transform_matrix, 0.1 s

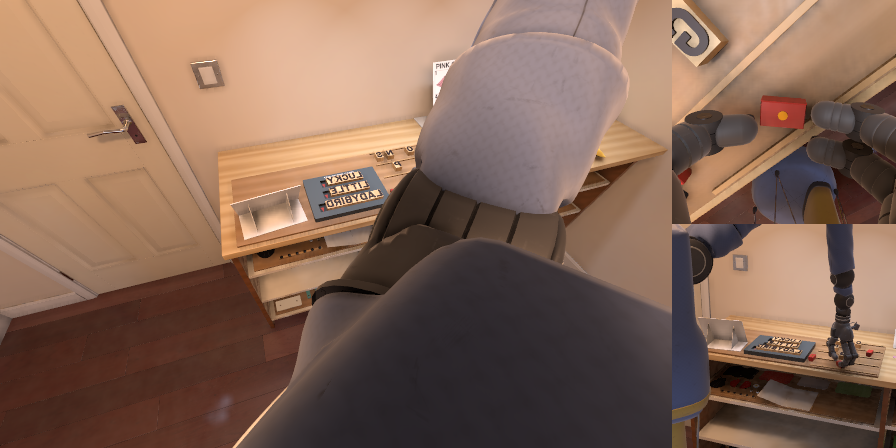R 165 -842 32, 1 0 -100, -100 -7 -1, 38, tips 0 -31 159, 15 29 160, -15 29 160. Base. Head -59 51. Camera 91 -76 710, 33 -53 -78, -86 -52 0
matrix: 0.066 -0.998 0.011 0.165 -0.998 -0.066 -0.001 -0.842 0.002 -0.010 -1.000 0.032; gripper: 0.038; thumb: 0.000 -0.031 0.159; index: 0.015 0.029 0.160; middle: -0.015 0.029 0.160
base: 0.000 0.000 0.000
head: -1.026 0.889

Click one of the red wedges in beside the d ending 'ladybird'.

matrix: 0.038 -0.999 0.009 0.165 -0.999 -0.038 -0.002 -0.842 0.002 -0.009 -1.000 0.026; index: 0.015 0.028 0.160
head: -1.024 0.889
